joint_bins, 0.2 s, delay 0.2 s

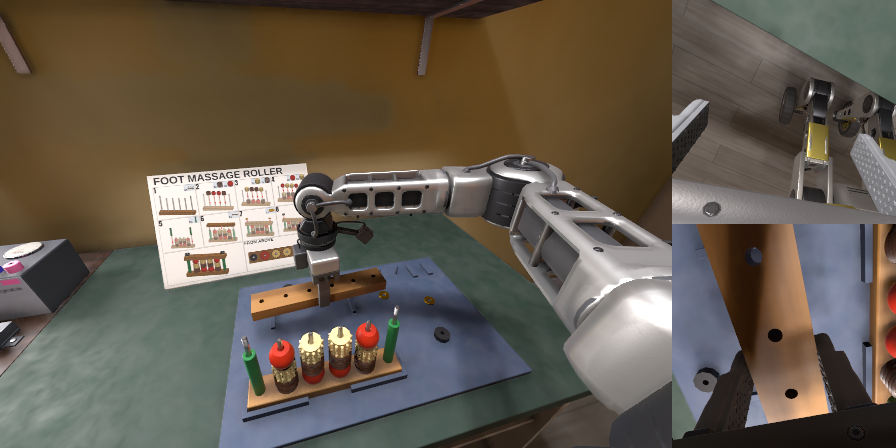R joints 92 44 -96 102 -89 86 -21, 449 -187 850, 0 -1 -100, -98 20 0, 46. L joints 110 74 -77 129 -64 111 -119, 289 281 1016, 0 0 -100, 0 -100 0, 110. Torso joints 321. Base. Camera 119 -43 1218, 76 -41 -51, -48 -88 0

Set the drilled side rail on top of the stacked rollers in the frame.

141 129 139 149 146 140 152 84 128 128 128 128 128 128 128 255 128 128 128 128
